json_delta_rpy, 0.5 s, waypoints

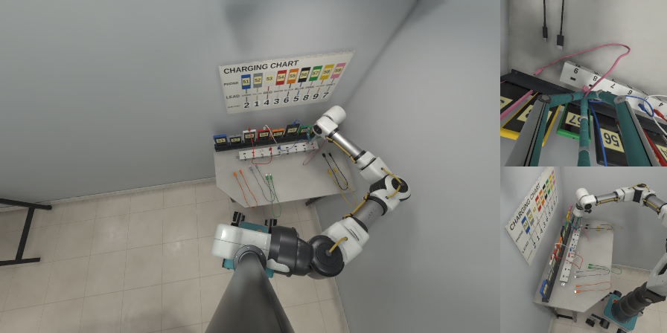R 649 -235 98, 15 9 -99, -22 97 5, 0, tips 0 -6 200, 6 4 201, -3 3 201. Base. Camera 38 2 1081, 35 8 -93, 20 -98 -1

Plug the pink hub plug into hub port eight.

{"arm": {"position": {"x": -5.3, "y": 8.6, "z": -0.8}, "rotation": {"roll": -3.5, "pitch": -0.4, "yaw": -12.2}, "thumb": {"thumb_x": 0.0, "thumb_y": 7.5, "thumb_z": -2.6}, "index": {"index_x": -9.5, "index_y": -5.7, "index_z": -3.9}, "middle": {"middle_x": 8.5, "middle_y": -5.8, "middle_z": -3.7}}, "base": {"forward": 0.0, "left": 0.1, "turn_left": 0.0}}
